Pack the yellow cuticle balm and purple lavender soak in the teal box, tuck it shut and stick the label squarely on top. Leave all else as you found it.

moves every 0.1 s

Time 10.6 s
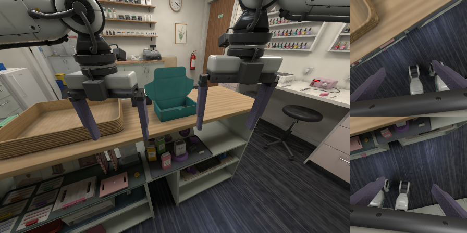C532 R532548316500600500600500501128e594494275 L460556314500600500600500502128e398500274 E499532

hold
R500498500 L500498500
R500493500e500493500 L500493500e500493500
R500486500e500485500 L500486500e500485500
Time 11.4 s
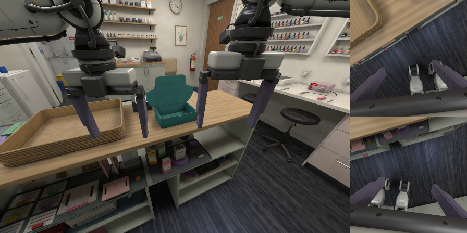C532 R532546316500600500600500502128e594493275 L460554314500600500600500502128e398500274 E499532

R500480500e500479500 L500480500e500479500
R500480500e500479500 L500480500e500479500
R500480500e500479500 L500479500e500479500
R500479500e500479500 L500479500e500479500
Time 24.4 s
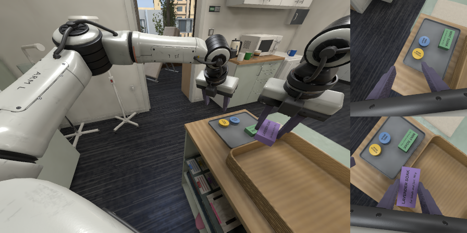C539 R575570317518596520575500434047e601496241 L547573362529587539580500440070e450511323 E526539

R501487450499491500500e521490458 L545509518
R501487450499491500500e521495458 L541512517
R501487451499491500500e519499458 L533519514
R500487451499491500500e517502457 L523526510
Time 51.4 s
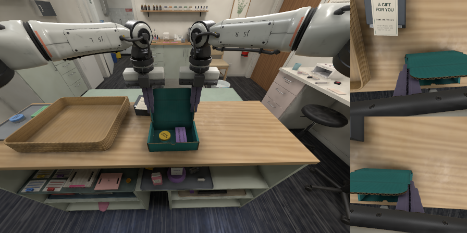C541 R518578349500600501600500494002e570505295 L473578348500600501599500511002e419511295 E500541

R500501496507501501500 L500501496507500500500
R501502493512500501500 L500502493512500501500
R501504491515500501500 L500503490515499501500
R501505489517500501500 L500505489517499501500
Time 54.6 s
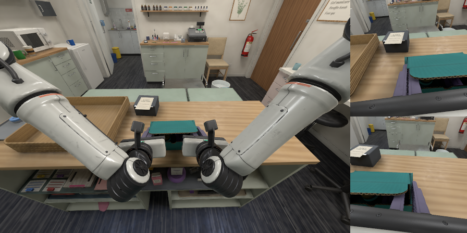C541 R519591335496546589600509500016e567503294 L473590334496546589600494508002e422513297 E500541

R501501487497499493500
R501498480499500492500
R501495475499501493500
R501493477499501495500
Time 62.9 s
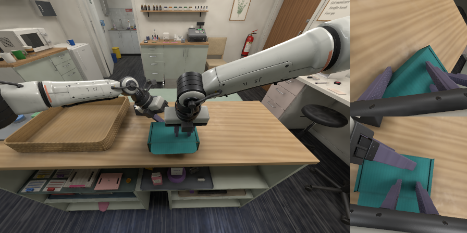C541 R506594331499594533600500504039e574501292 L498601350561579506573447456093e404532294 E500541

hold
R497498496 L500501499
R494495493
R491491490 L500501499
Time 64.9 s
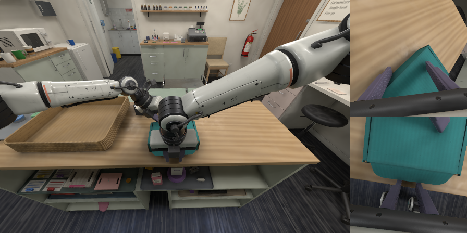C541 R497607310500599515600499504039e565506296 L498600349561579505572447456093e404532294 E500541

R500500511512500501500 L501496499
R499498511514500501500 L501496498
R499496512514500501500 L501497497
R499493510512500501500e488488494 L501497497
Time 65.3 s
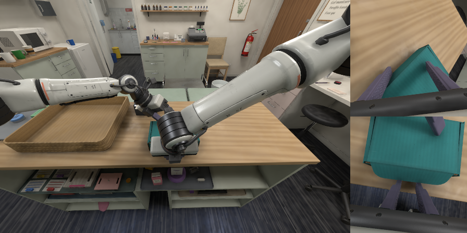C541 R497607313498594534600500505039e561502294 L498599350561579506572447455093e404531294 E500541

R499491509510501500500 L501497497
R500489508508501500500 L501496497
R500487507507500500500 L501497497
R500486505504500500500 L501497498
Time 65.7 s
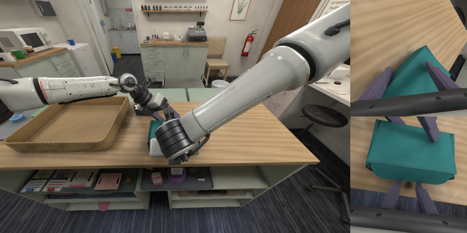C541 R497604315498590544600500504039e559498292 L498597350561579506572447456093e404530294 E500541

R499485504500500500500 L501496498
R499485505498500500500 L501496498
R499486506496500500500 L501496497
R499488507494500500500
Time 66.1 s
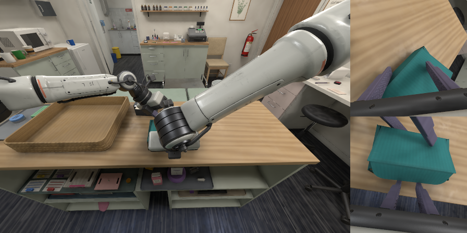C541 R497599315499591542600500504039e562497291 L498596350561579506572447456093e403529294 E500541

R499491509492500500500 L501499498
R499494509491500500500
R499495509491500500500
R500495509492500500500
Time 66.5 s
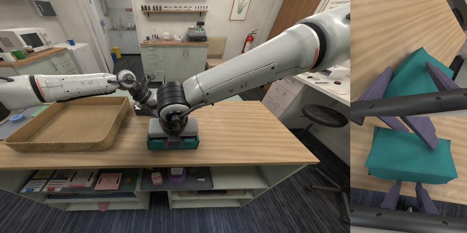C541 R497596318499596527600500504039e566500293 L498594350562578506572446456093e403529294 E500541

R500495508493500500500
R500496508495500500500 L500504497
R500496506497500500500 L500506496
R500496506497501500500 L500508496
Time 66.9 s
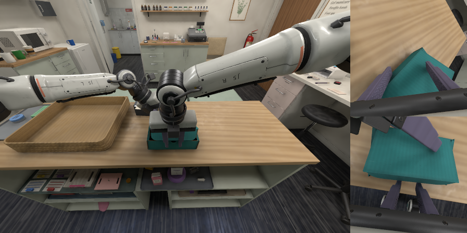C541 R497595319500599516600499505039e567503294 L498594350563578506572446456093e403529294 E500541

R500496505497501501500 L500510496
L500512495
R501496504 L500513495
R501496502504501500500 L500514496
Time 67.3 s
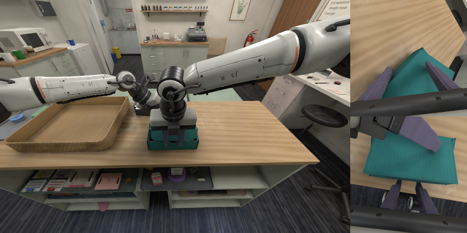C541 R497595319499599512600500505039e567505295 L498595350563577506571445457093e403530294 E500541

R501496500506501501500 L501514497
R500496500508500501500e499486493
R500498499509500500500 L500510496
R500500499
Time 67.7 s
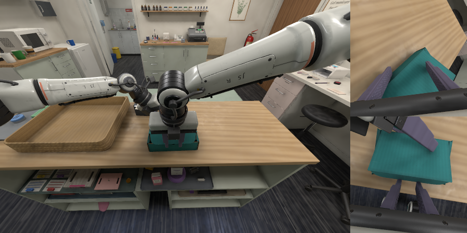C541 R497595318499597522600500505039e566500293 L498598350562578506572446457093e403531294 E500541

hold
hold
hold
hold
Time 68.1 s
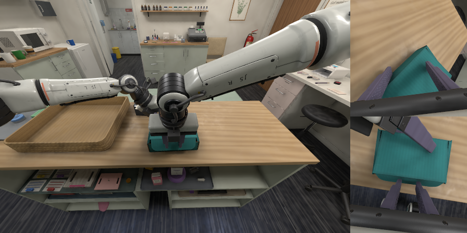C541 R497594317499597523600500505039e566499292 L498599349561579506572447456093e404531294 E500541

hold
hold
hold
hold
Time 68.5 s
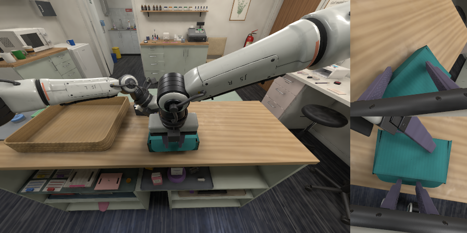C541 R497594317499597523600500505039e566499292 L498599349561579506572447455093e404531294 E500541

hold
hold
hold
R501501497
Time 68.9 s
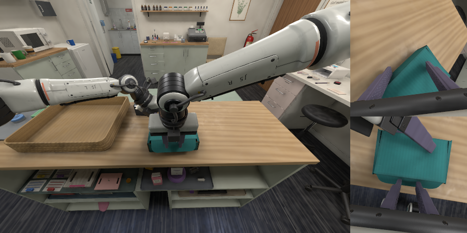C541 R497594317499597523600500505039e566499292 L498599349561579506572447455093e404531294 E500541

R502502491498500500500
R502503485496500500500 L500502500499499500500
R501504483495500500500 L500502501
R501508486496500500500 L500503500
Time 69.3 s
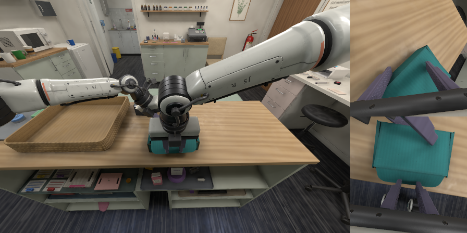C541 R498595312499598519600500505039e567500293 L498599349561579505573447456093e404531294 E500541

R501512491496500500500 L500503500500499500500
R500516496
R500518500498500500500 L500504500500499500500
R500517501498500500500
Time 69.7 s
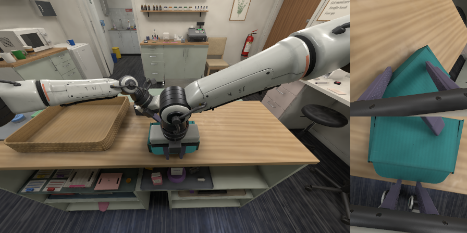C541 R498601309499599515600500505039e567504295 L498600349561579506573447457093e404531294 E500541

R500514502
R500509505503500500500 L500501500
R500505508508500500500 L500500500
R499502509512500500500
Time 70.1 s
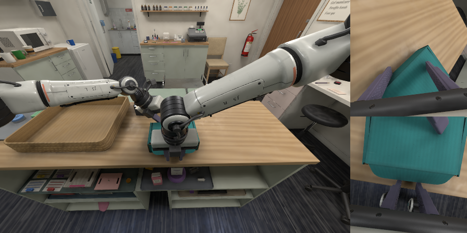C541 R498606311499599517600500505039e565505295 L498600349561579506573447457093e404531294 E500541

R499500510513500500500e488486494 L500499500
R499498510514500501500 L500498500
R499496510514500501500 L500498500
R500493507511500501500 L500497499
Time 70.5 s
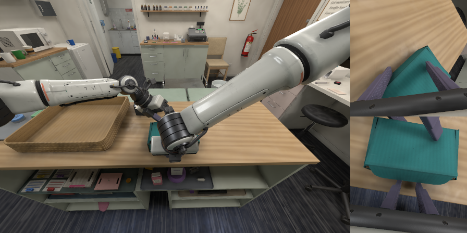C541 R497606315498593536600500505039e559500293 L498599349561579506573446457093e404531294 E500541

R500490505508500501500 L500497499
R500488504505500500500 L500496499
R500487503503500500500 L500496499
R500486503500501500500 L500496499
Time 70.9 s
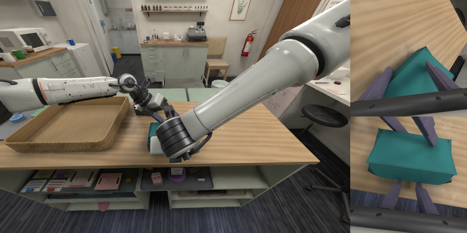C541 R497602316497589546600500506039e559496291 L498597349562579506573446457093e403530294 E500541

R500486503498501500500 L501496499
R501488504497500499500 L501497499
R501490504496500499500 L501498498
R500493503497500500500 L500499498
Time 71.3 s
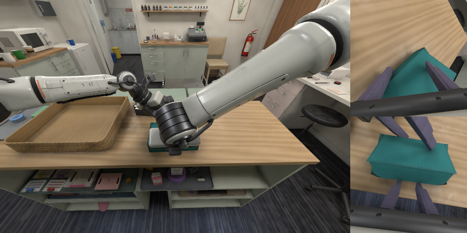C541 R497596317498591542600500505039e562495290 L498595349562578507573446458093e403530294 E500541

R500497502
hold
L500502499
R500499502
R500499504497501500500
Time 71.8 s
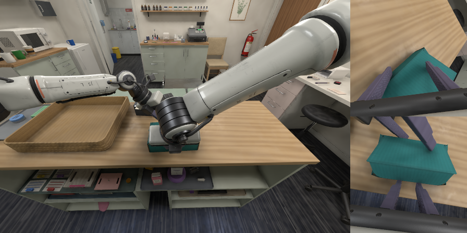C541 R497596317498591540600500506039e563495290 L498595349562578507573446458093e403529294 E500541

R500498506493500500500
R500497507490500500500
R500497507489500499500 L500502498500501502500
R500497508491500499500
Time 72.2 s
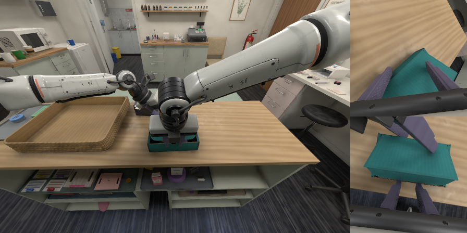C541 R497595319499596528600500505039e566499292 L498594350562578507573446458093e403529294 E500541

R500497507492500500500e501505503
R500497505e500502501
R500498503499500500500
hold
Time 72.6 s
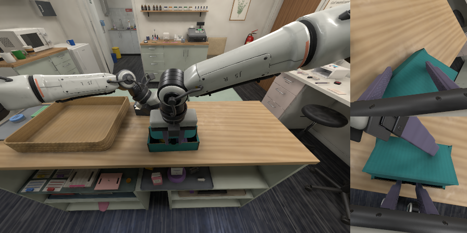C541 R497595321499598521600500505039e566500293 L498594350562578507573446458093e403529293 E500541

hold
hold
R501498501499500500500 L500505497500502502500
R501498501498500500500 L500507497
R500498501497500500500 L500508496
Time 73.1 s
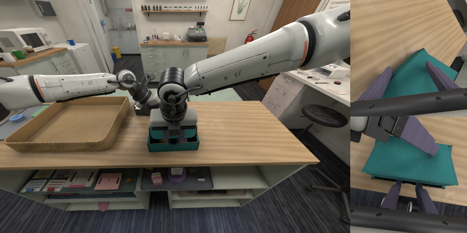C541 R497595321499598519600500505039e566501293 L498594350562578507573446458093e403529294 E500541

R500497501496500500500 L500510496500502503500
R500497501496500500500 L500511496
R500497501497500500500 L500512495
R500498501 L500512495
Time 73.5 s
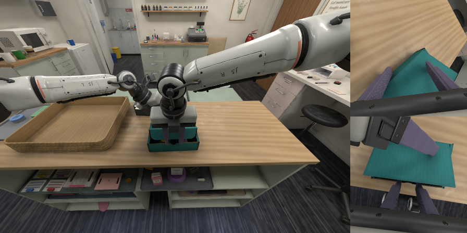C541 R497594321499599513600500505039e566503294 L498596350562579506573446458093e403530294 E500541

R500498501499500500500 L500512496
L500509497
L500508498
R500500501 L500508498500501501500
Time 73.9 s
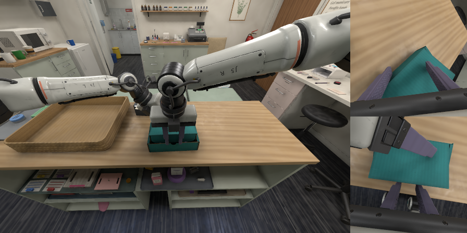C541 R497594321500599512600500505039e566503294 L498597349561579506573448456093e404530294 E500541

L500507498
hold
hold
R499500501501500501500 L500506498499499501500
R499500501502500501500 L500507499
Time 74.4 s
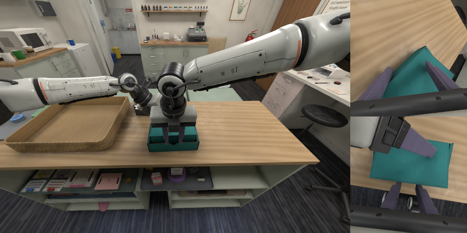C541 R497594320499599512600500505039e566503294 L498597349561579506573447456093e404531294 E500541

R500500500504500500500 L500508499499498501500
R500500498506500500500 L500509499
R500500497507500501500 L500510498
R500499497508499501500
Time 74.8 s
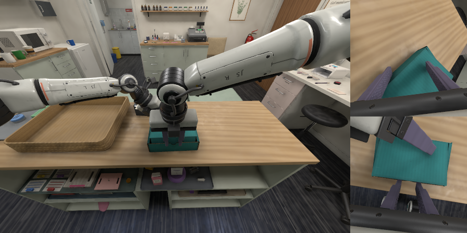C541 R497594319499598520600500505039e566500293 L498598350561579507573447457093e404531294 E500541

R500495496506499500500 L500507498
R500490495503500500500
R500484499
R500481505502500500500
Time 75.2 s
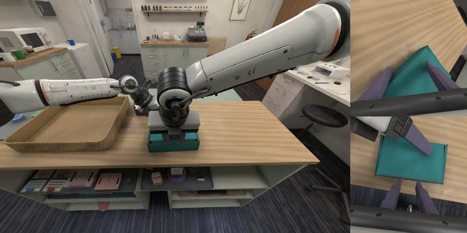C541 R497589318498596527600500506039e567496290 L498599349561579506573447457093e404531294 E500541

R500487516503500500500
R499496523504500500500e497499500
R499503525504500500500e495502502
R499506523504500500500e496504503
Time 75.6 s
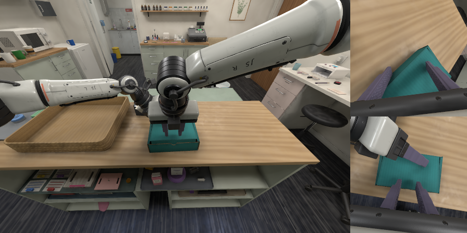C541 R497586326498595532600500506039e566495290 L498599349561579506573447457093e404531294 E500541

R499511512
R499516503 L499502500
R500515499 L492492501e496492497
R500512499501500501500 L484480502e490487493
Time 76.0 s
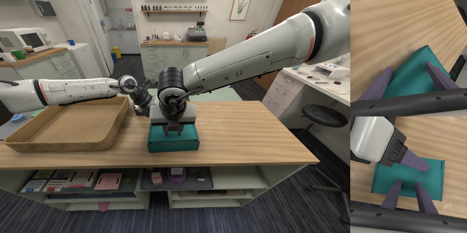C541 R496592329498594534600500506039e565498291 L496598349560580506574447458093e403530293 E500541

R500511499 L481472504e489486492
R500509499 L482473503500500500500
R500505499 L485478503
L488483502
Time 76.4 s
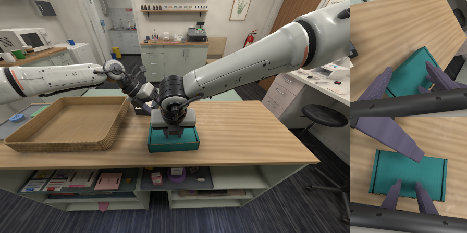C541 R496595329498594535600501506039e564499292 L489587350560580507574448458093e398525290 E500541

L494491501
hold
L500500500
hold
R500500499 L500500500500500500497
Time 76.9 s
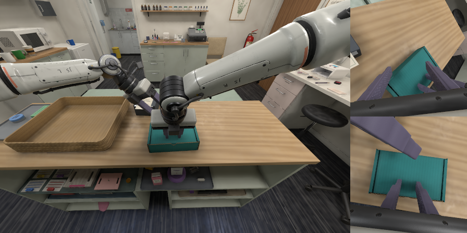C541 R496595329498594535600500506039e564499292 L487584350560580506574447458093e397524289 E500541

R500493499 L499500501500497499500
R501483500 L497499501500494498494
R506472501499500500500 L494498502500489496500
R515468501497500499497 L492498503500485495496
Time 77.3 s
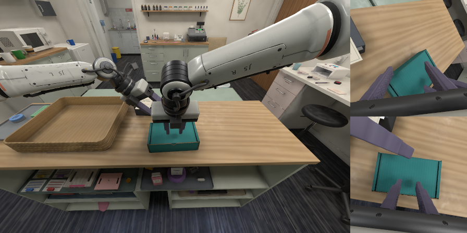C541 R498586329498594534600500506039e567496290 L485584351562577514576444467082e394524287 E500541

R529475502495500499500 L492497503500483494500
R542485502493500499500e539498490 L491497503500483494496
R549490502492499500500e542502488 L491497504499483494500
R550491502492499499500 L491497503499483494496e489489487
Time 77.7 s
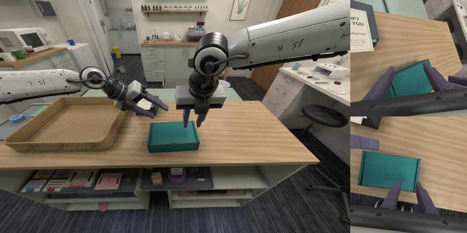C541 R517579330497597524600501507039e583495286 L481583353563571531577437488074e386522281 E500541

R550492502492500498500 L490498503500483494500
R547492502493500499500 L489497504500483495496
R536495502494500499491 L489498503499483495500
R523497501496500499500 L490497503499483494496e495491490
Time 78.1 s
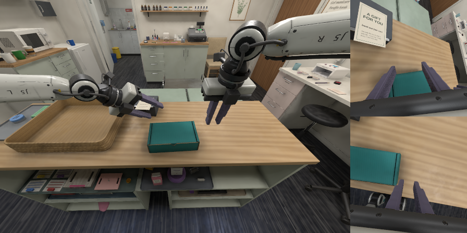C541 R535576331498599514600501507027e597499281 L476582354559566547572431508066e383516275 E500541

R510498500 L489498503499483494500e492501491
L488498503499483494496e492506493
R500500501500500499500 L489498503500482494500e491510494
L489498503500482495496
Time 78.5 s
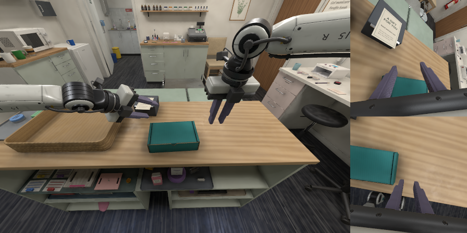C541 R537576331499599513600500507027e599500280 L472581355550561561561425526058e380518272 E500541

L488497504500483494500
L488497503500483494496
L488497503500482494500
L488497503500482494496
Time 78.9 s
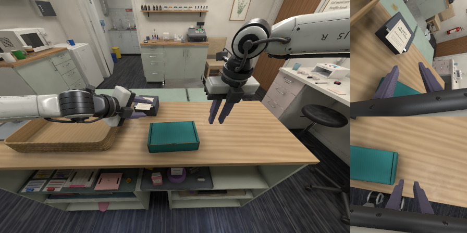C541 R537576331499599513600500507027e599500280 L467579356539558571547421539055e377524271 E500541

L488498502499483494500
L488498502499483494496e504503505
L488499503500483494500
L489500503500484495497
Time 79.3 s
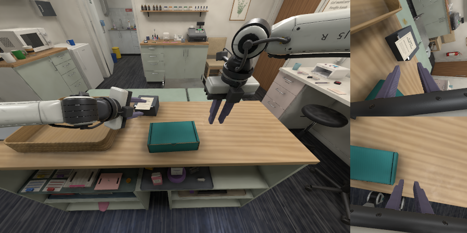C541 R536576331499599513600500507027e599500280 L461579357523555580525417550043e378527272 E500541

L489501503500485495500
L490502504500485495497
L490506505499486496500
L492507507500488497500
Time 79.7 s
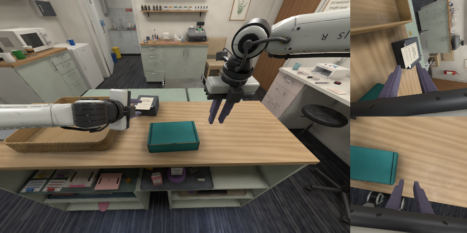C541 R536576331499599513600500507027e599500280 L456580359509555583508416554041e381529276 E500541

L495514511500492498500
L498519514500496498500
R500500500 L499518513e505505506
L500512509
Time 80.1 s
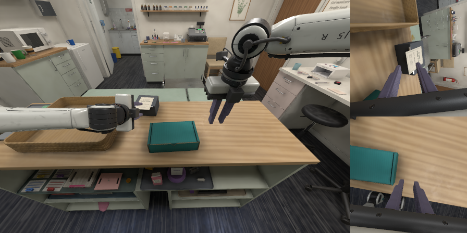C541 R536576331499599513600500507027e599500280 L456587365505554584503416554041e384532280 E500541

L500505505
hold
hold
hold
L500501504500500500497
